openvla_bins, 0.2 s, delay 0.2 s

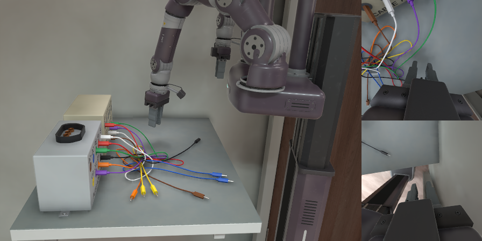R 166 -196 1403, -8 94 33, -12 -34 93, 25. L -98 6 1225, -14 91 38, 47 -28 84, 25. Base. Camera 524, 4 -94 -34

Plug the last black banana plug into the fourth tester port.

128 128 128 128 128 128 67 147 125 131 124 178 143 67 128 128 128
